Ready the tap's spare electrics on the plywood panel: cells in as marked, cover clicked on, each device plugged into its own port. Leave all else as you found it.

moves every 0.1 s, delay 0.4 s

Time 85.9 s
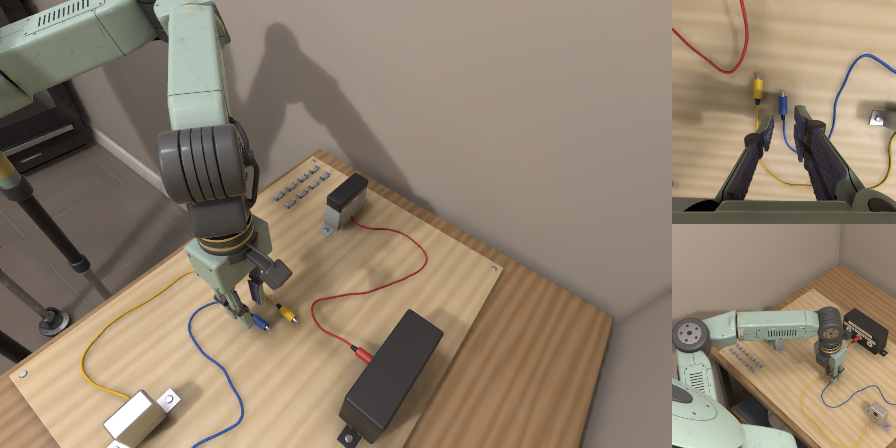C550 R478623315507600495443500418026e443558404

R501513500
R501515500500499500500
R501514500
R501510500
R501507500
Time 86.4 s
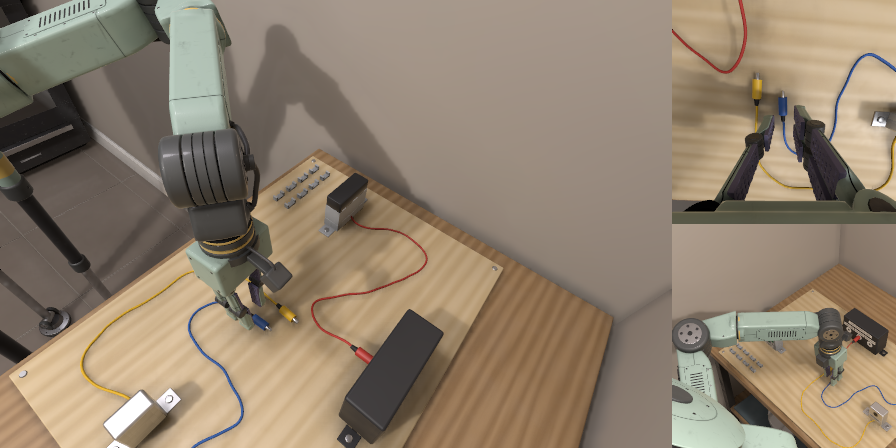C550 R478626315507600495443500418020e444559403

hold
hold
R500502500500500500480
hold
hold
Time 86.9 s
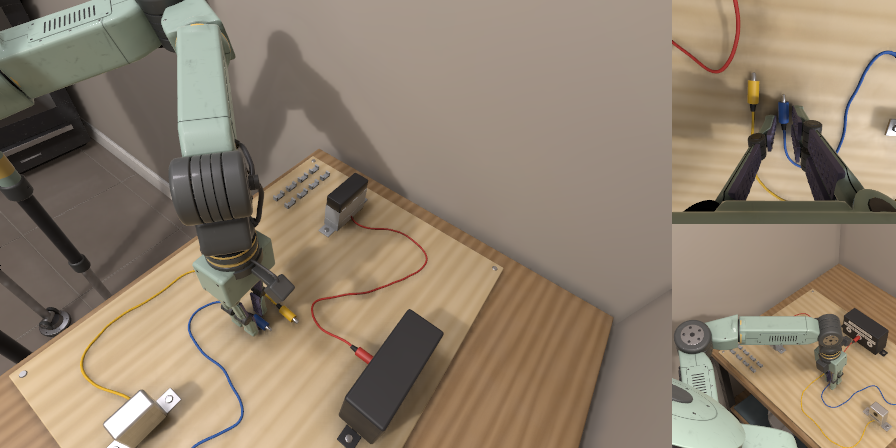C550 R479631315507600495443500418020e444561403

hold
hold
hold
hold
hold
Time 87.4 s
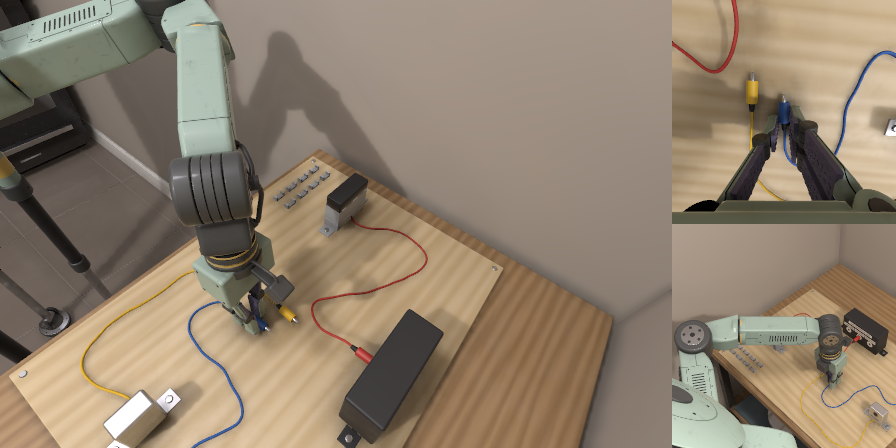C550 R479631315507600494443499418012e444561403

R501488501
R505475502
R519470503501501500500
R536474506501502500500
R549486508500503500500
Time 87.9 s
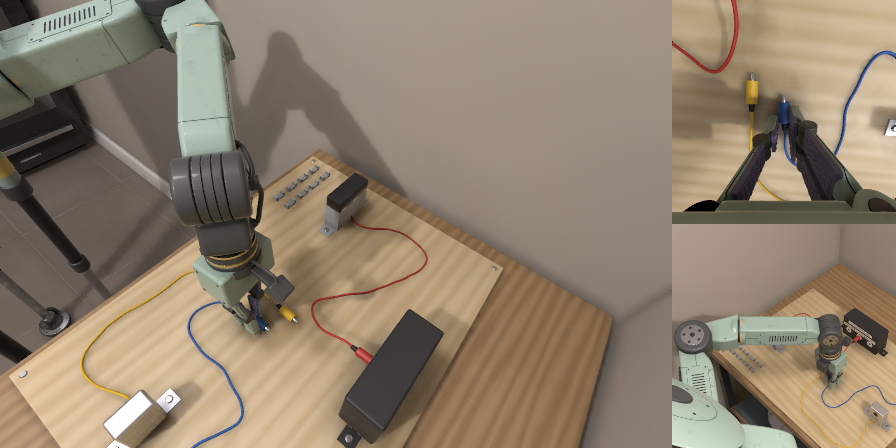C550 R479629315507600494443499418011e444560403

R558496510499503500500
R557504506500502499500
R552509499500502498500
R541511491
R529513486
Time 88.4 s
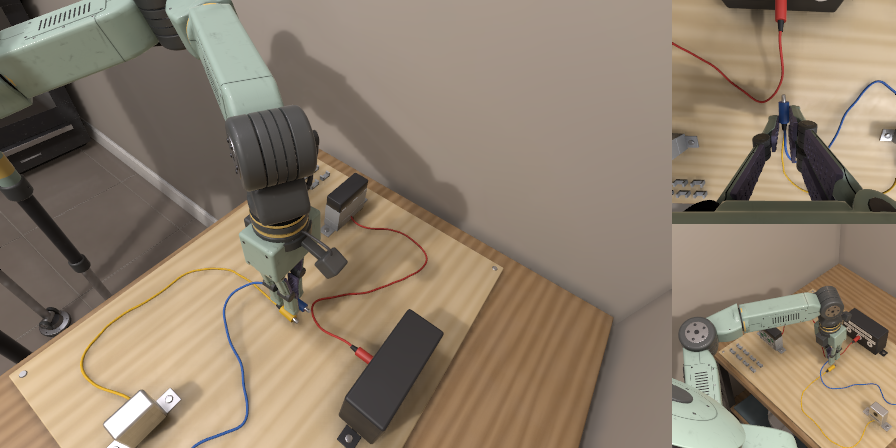C550 R500618318506600494440499420011e446560397

R519509487
R512503491
R505500495
hold
hold
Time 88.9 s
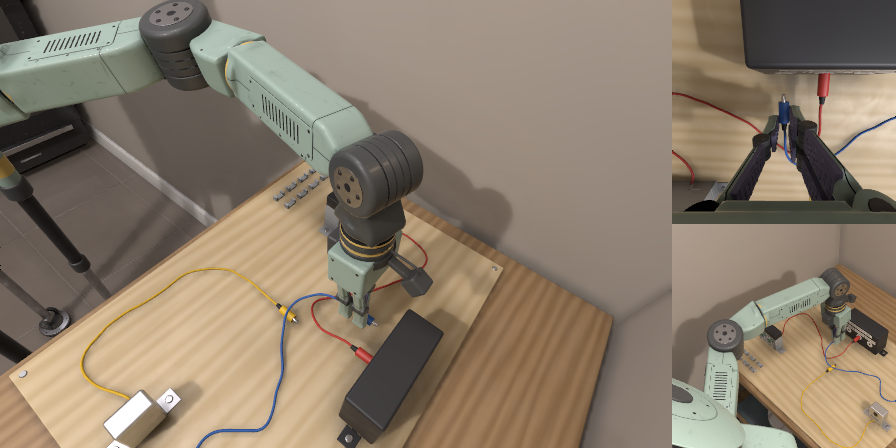C550 R520624314506600494439499421011e452566382

hold
R500500500
hold
hold
R502500499
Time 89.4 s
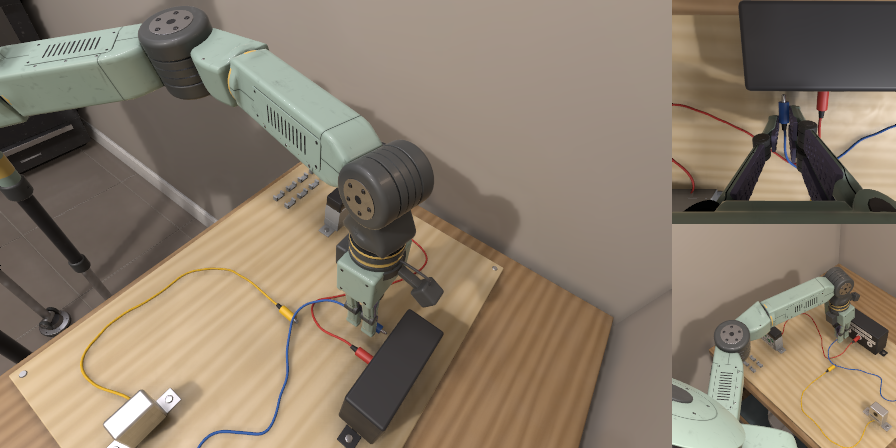C550 R521624313507600494439500421011e452566380

R504499498
R504499497
R504500497
R505500497
R505500497
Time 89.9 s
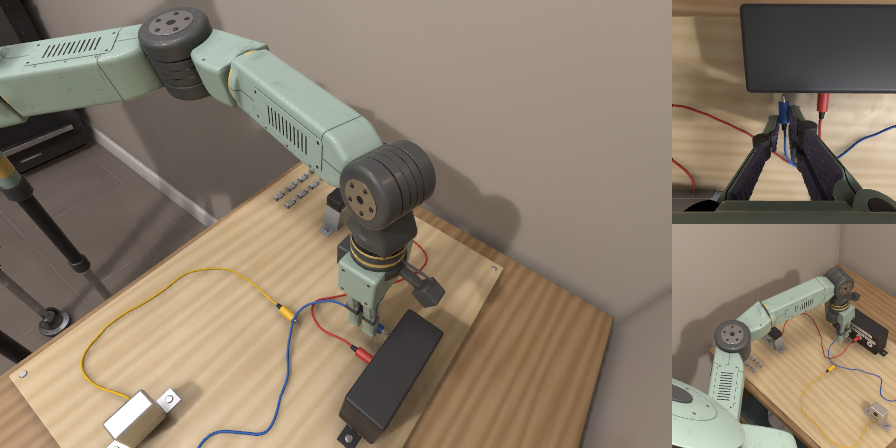C550 R522623312507600494439500421011e453567379

R506500496
R507500496
R507500495
R508500495
hold
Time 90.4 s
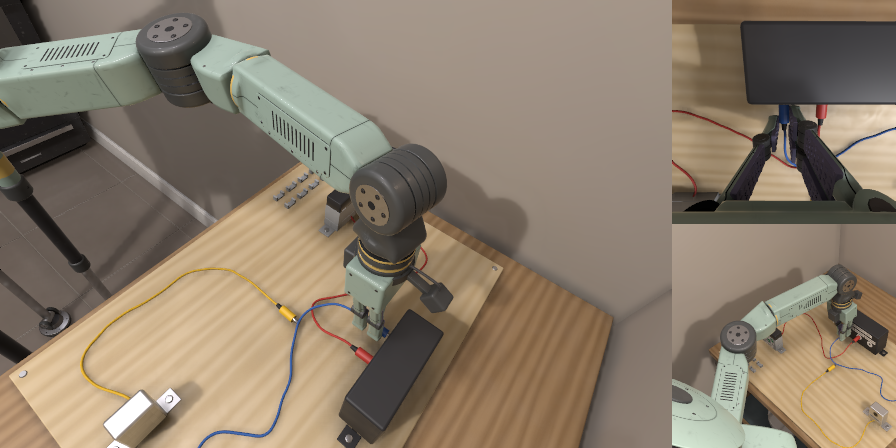C550 R523623311506600495438500421011e453567375

hold
R502500499
R499500501
hold
hold
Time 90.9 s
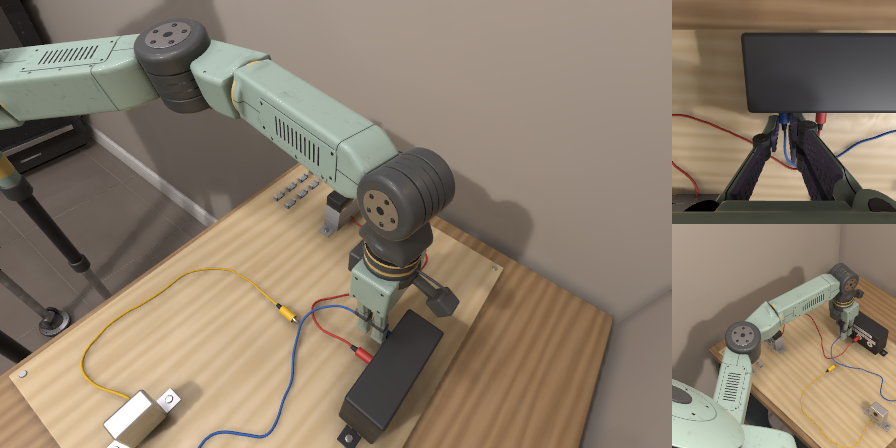C550 R524623310506600495438500421011e453568373

hold
hold
R499499501500500500510
R499499501500500500509
hold
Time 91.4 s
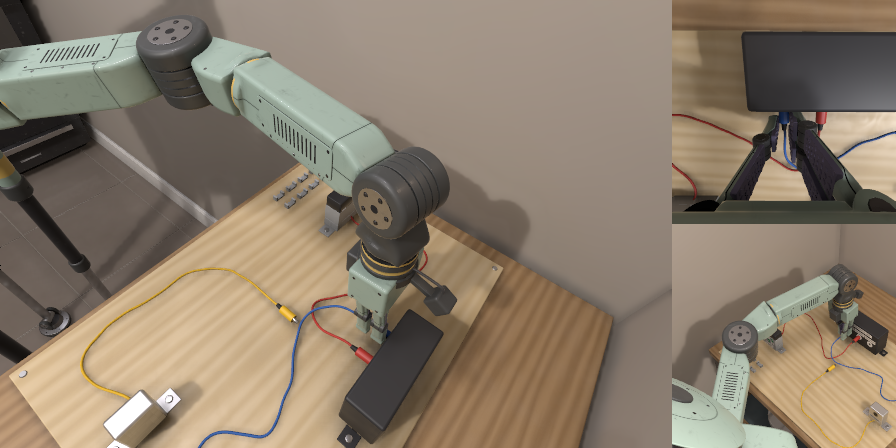C550 R524623310507600494439500421011e453567375

hold
R500499500500500500505
R497490502
R491482505
R477481508
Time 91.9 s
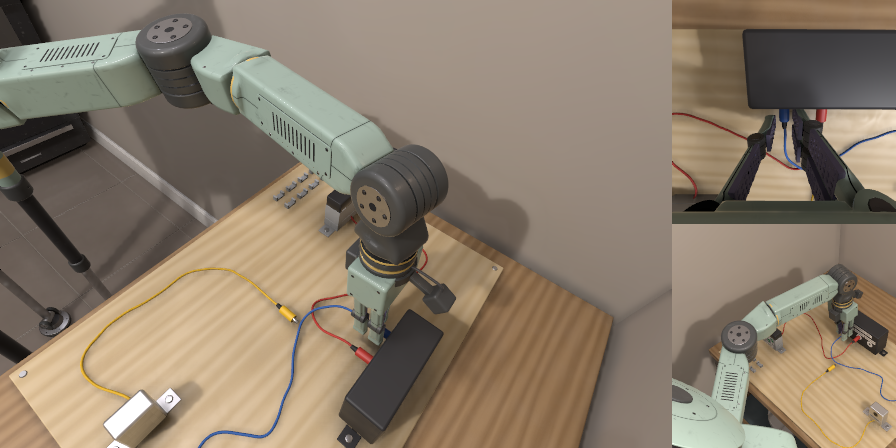C550 R524623311507600494439500421021e453567375

R462485510500502501500
R453494511
R448501511501502501500
R450504510500502501500
R458505509500502501500
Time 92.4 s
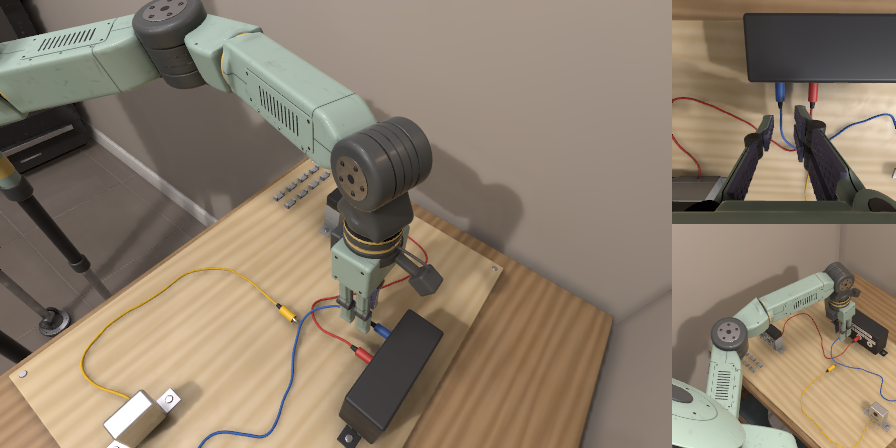C550 R517616313508600494438500421026e451563381

R470511506
R482516503
R491516501
R497511500500501501500
hold
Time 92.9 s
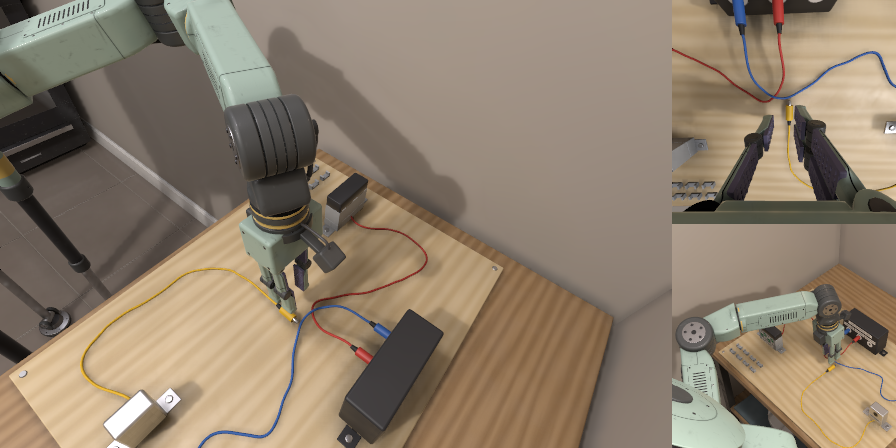C550 R491618319508600494435501424026e444558402

R500502500
hold
hold
hold
R500506501500500500494
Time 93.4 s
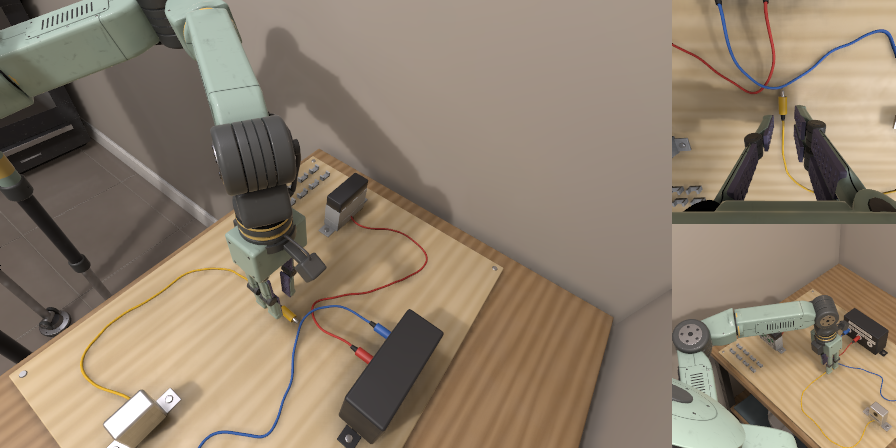C550 R489623319507600494435500424026e444560404

R501513501
R501516500
R501513499
R501509499
R501507500
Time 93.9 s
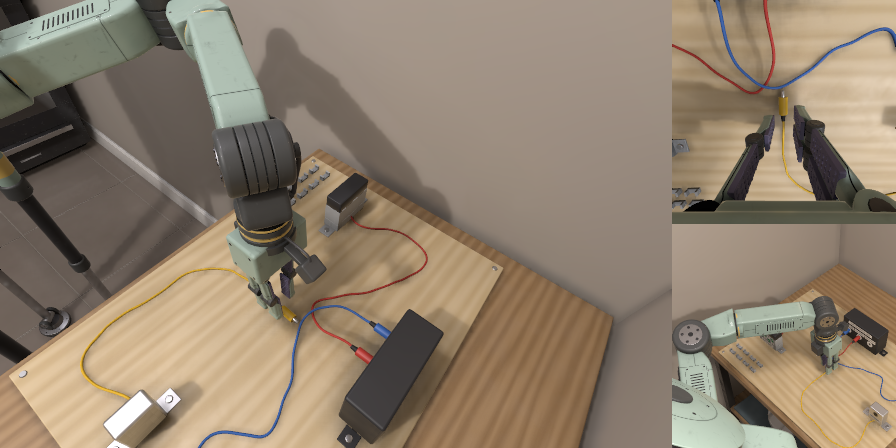C550 R489626320506600494435500424020e444561404

hold
R500501500
R500501500500500500480
hold
hold
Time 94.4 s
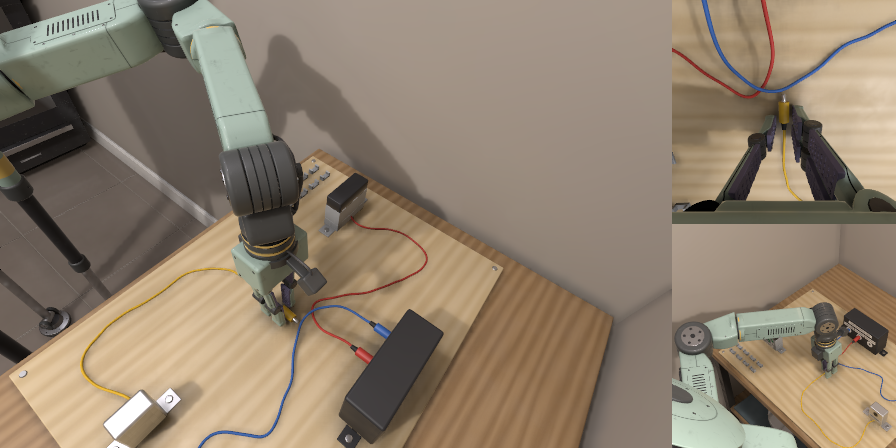C550 R489631319507600494435500424020e445563404

hold
hold
hold
hold
hold
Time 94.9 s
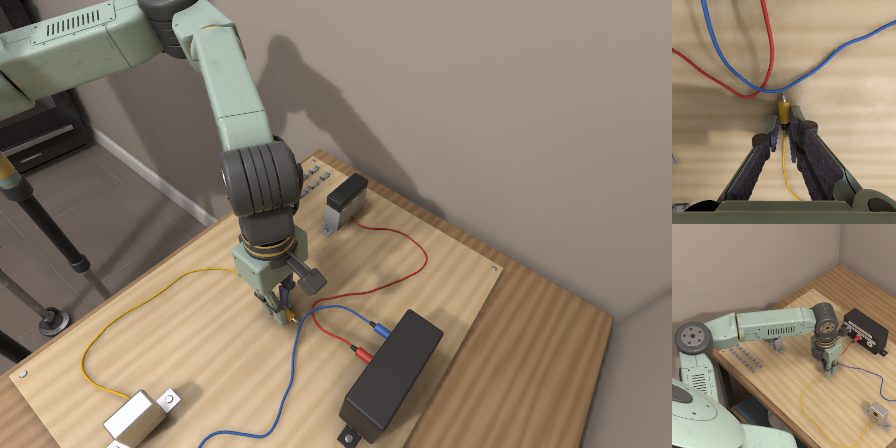C550 R489631319506600494435500424012e445563404

R496492504
R493482506
R498473498
R506470485500499500500
R516481468500497501500
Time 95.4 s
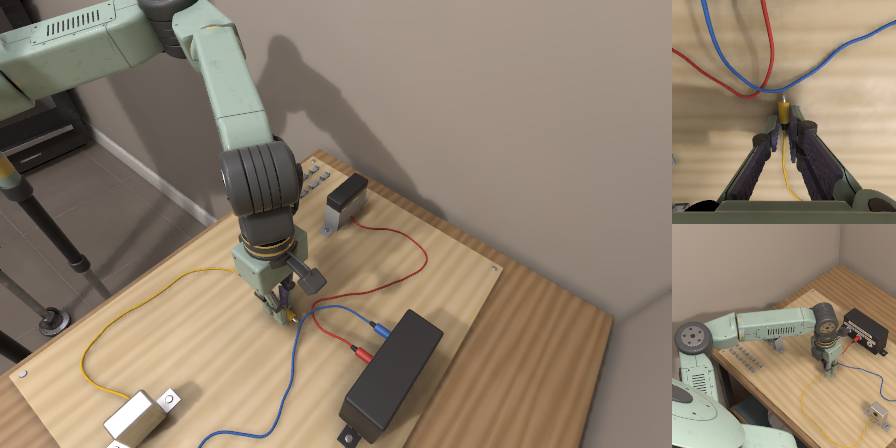C550 R488630320507600494435500424011e444563404

R524493457500497500500
R528504458500497500500
R528510464500498499500
R526512473
R521511482
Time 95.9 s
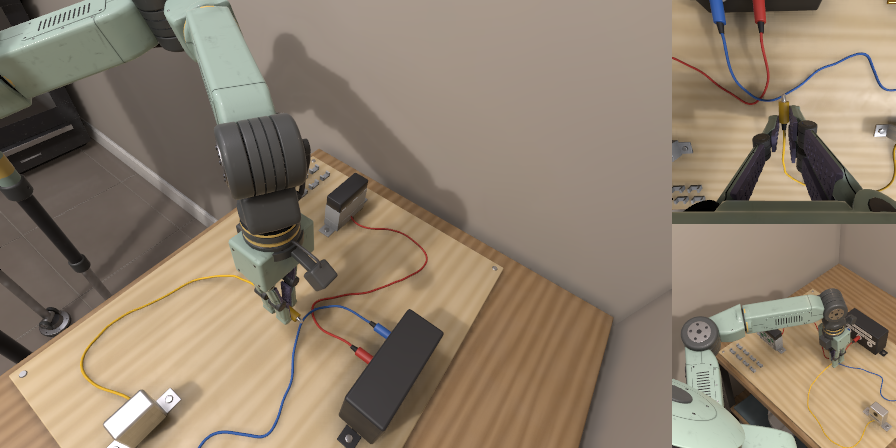C550 R493619309506600494437499422011e448559392

R516506488
R510503493
R505501497
hold
hold
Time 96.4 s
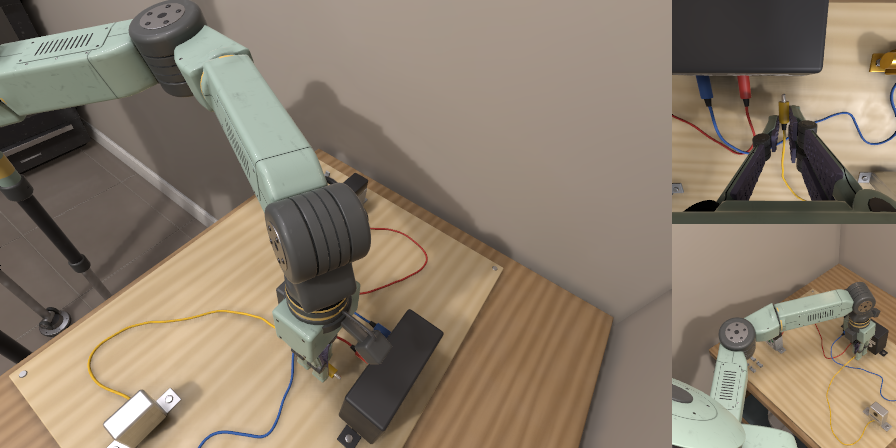C550 R506623295506600495438500421011e452564374

hold
hold
R502499498
R504498497
R504499497
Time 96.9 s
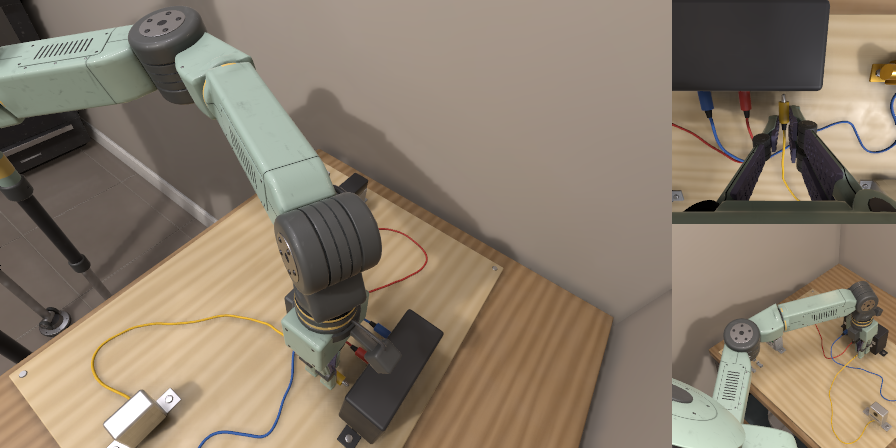C550 R507624295507600495438500421011e453564373

R504500497
R505500497
R505499496
R506499496
R507499495
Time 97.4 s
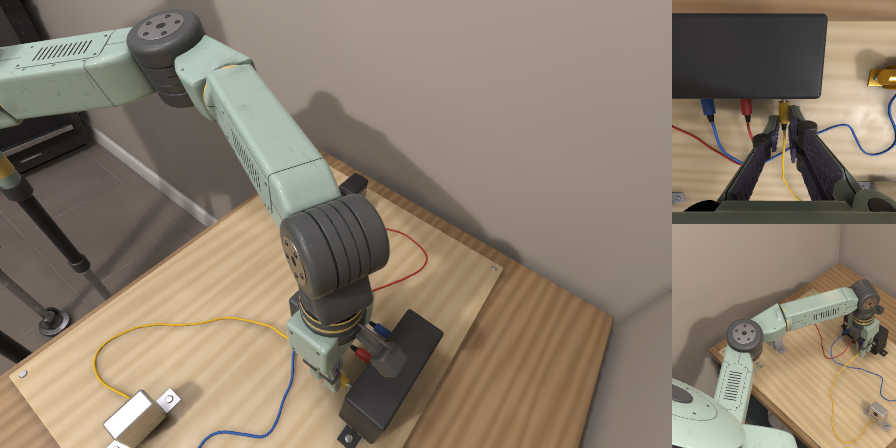C550 R508623293506600495438500421011e453564371

R507500495
R507500495
R505499497
hold
hold
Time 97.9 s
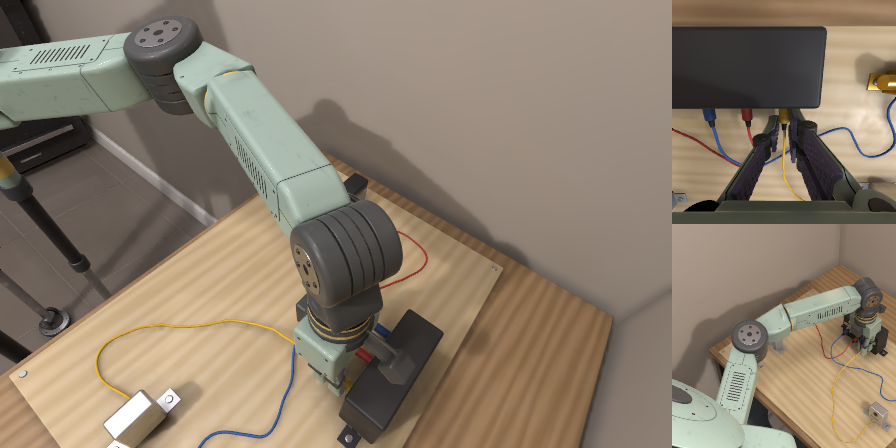C550 R510623292505600495438500421011e453565368

R502499499
R499499501
R499499501
hold
hold
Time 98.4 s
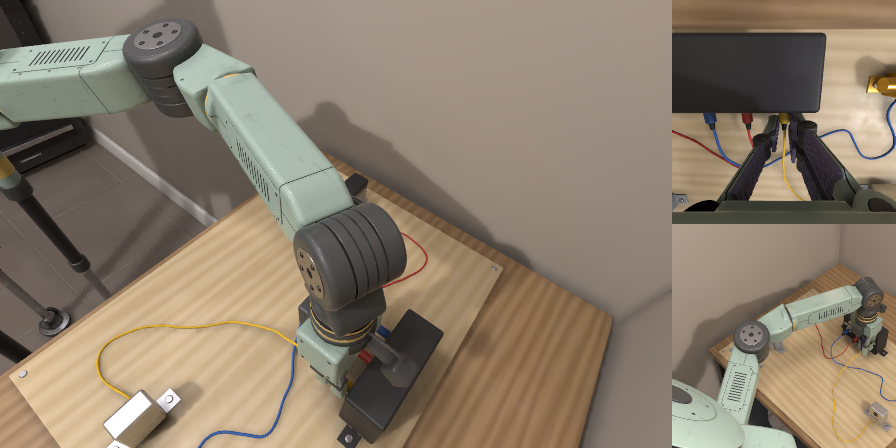C550 R510623292505600496438500421011e453565367

R499499500500500500510
R499499500500500500509
hold
hold
R498493502500500500505
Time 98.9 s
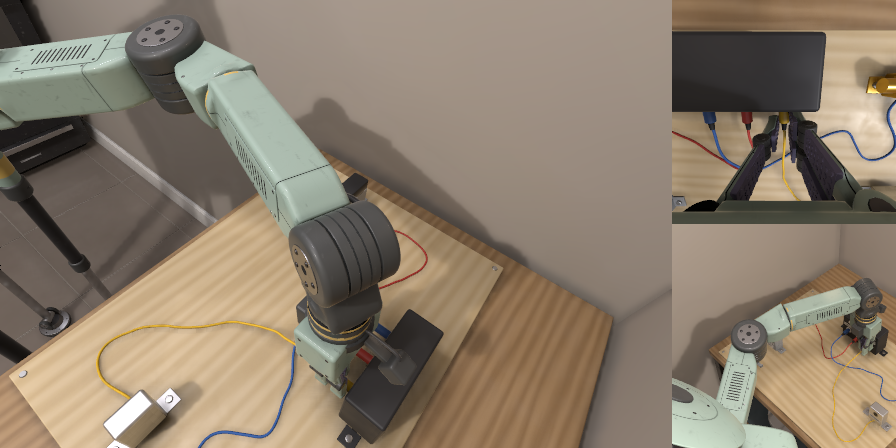C550 R510623292507600495438500421012e453565369

R494481505499500499500
R488472510496500494500
R481472515491499487500
R477472518487499483500e480483569
R473473521484500479500e472488574
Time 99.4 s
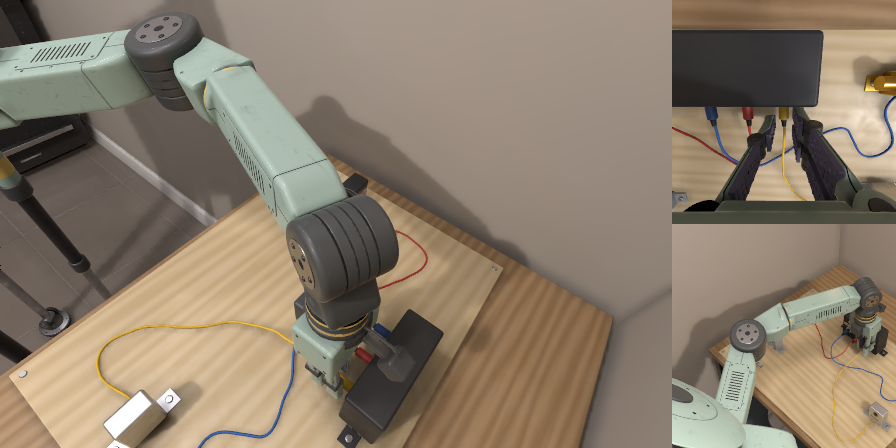C550 R509619293507600494438500421025e452562371

R470474523481500476540
R471477521481500477540
R476482516485501481540
R483488511489501486540
R490492507493500492538
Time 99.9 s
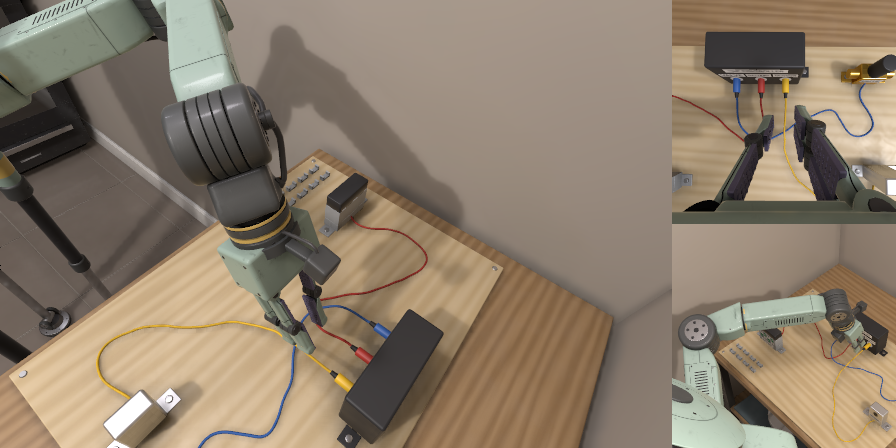C550 R496604304541586470440501420027e440553407

R495496504496500496500
hold
hold
hold
hold
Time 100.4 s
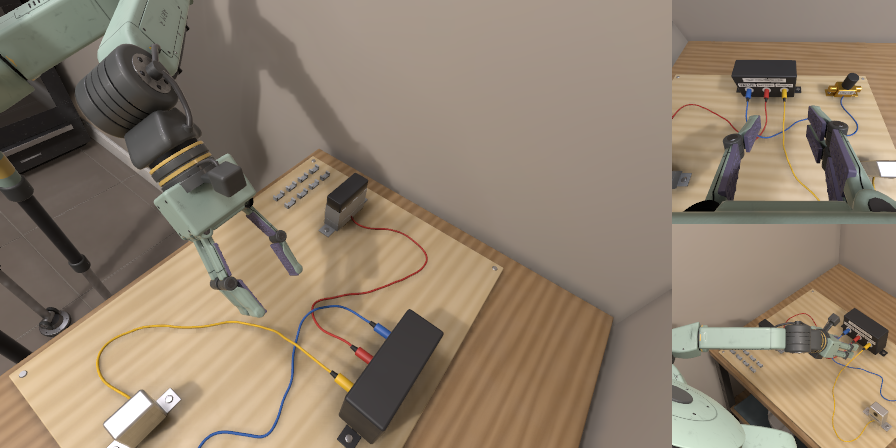C550 R487598309559568455439500421064e429555424

hold
hold
hold
hold
hold
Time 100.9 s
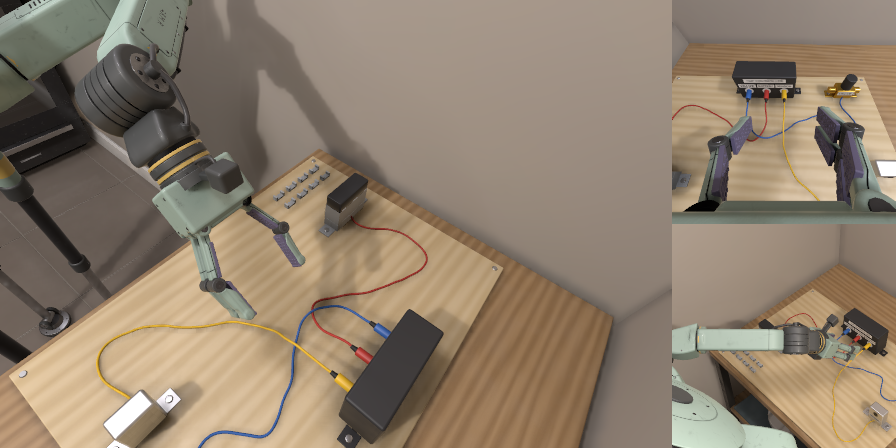C550 R487598310559567455439500421080e428556425

hold
hold
hold
hold
hold
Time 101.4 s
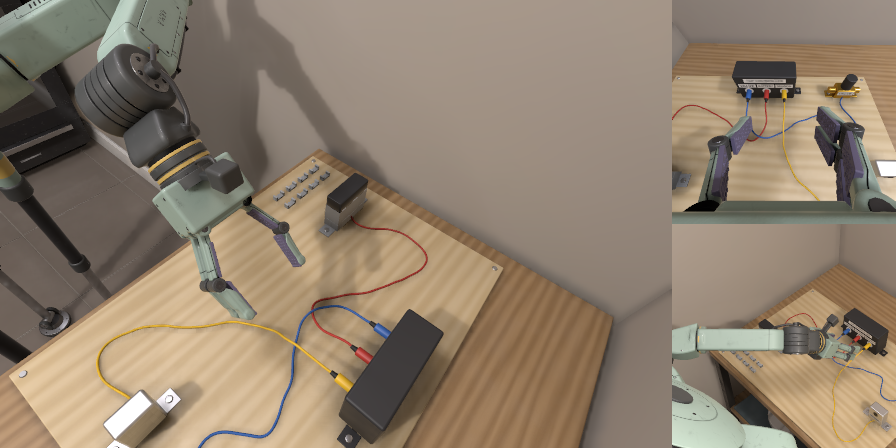C550 R487598310559567455439500421080e428556425

hold
hold
hold
hold
hold
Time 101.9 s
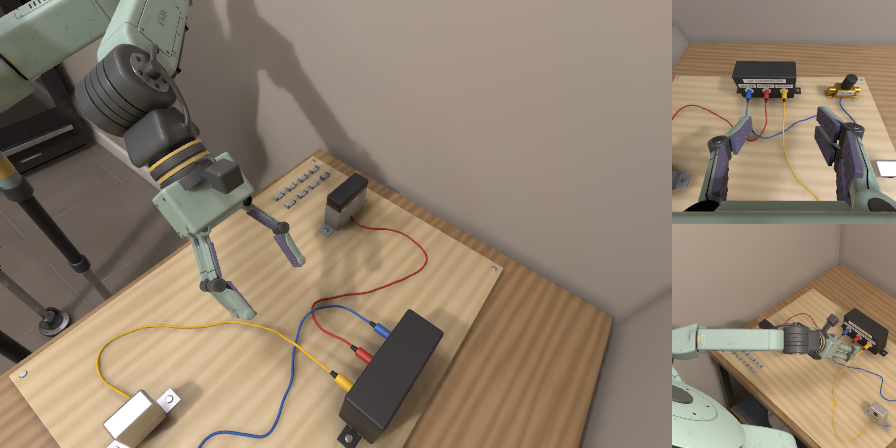C550 R487598310559567455439500421080e428556425

done
